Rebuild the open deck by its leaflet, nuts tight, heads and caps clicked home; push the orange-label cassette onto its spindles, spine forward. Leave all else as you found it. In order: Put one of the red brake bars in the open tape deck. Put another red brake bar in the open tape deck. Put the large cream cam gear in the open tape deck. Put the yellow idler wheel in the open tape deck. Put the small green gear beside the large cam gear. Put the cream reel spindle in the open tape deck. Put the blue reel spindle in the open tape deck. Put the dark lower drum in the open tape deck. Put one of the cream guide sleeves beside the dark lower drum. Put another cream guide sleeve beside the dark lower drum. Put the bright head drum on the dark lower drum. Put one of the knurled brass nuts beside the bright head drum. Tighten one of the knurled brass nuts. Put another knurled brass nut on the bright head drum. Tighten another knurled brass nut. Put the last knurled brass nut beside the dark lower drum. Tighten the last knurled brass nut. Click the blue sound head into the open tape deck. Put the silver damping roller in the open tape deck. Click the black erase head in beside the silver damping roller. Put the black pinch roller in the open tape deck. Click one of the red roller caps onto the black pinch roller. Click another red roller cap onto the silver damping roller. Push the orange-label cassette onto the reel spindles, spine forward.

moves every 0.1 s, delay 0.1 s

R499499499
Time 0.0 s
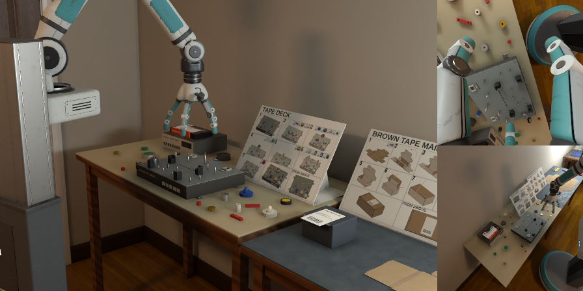C515 R480604698500600500419500559158t500410647i585472647m553573647r447573647l415472647e415466679

R502497496t500504500i496501500m498497500r502497500l504501500
R505493492t500507500i493502500m496494500r504494500l507502500
R511492486500501500500t500510500i491503500m494492500r506492500l509503500
R516494479500502500500t500510500i491503500m494492500r506492500l509503500
R522496472500503500500t500508500i490503500m494492500r506492500l510503500
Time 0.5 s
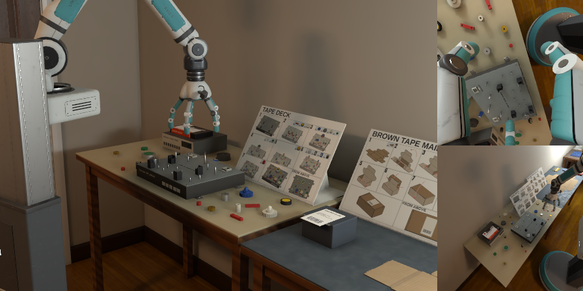C515 R483602694500600500420500560145t500419647i577475647m547565647r453565647l423475647e415465677

R528497466500503500500t500506500i490503500m494492500r506492500l510503500
R530499463500504500500t500505500i490504500m494491500r506491500l510504500
R531500462500504499500t500506500i490504500m494491500r506491500l510504500
R529499464500504499500t500507500i490504500m494491500r506491500l510504500
R526499468499504500500t500507500i490503500m493491500r507491500l511503500
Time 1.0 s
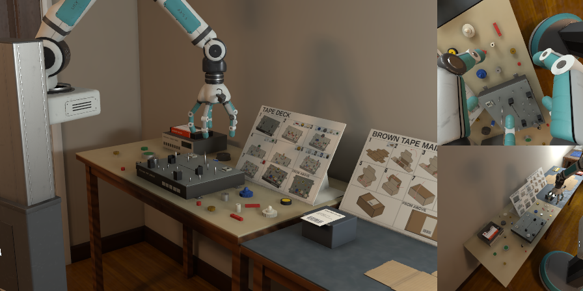C515 R499601675500600501424499565117t500430647i562480647m538552647r462552647l438480647e423470670

R521500473499503500500t500508500i489503500m493491500r507491500l511503500
R518500478500502499500t500508500i489503500m493491500r507491500l511503500
R515501481500502499500t500509500i489504500m493491500r507491500l511504500
R513504483499502500500t500509500i489504500m493491500r507491500l511504500
R511506484499502500500t500509500i489504500m493490500r507490500l511504500
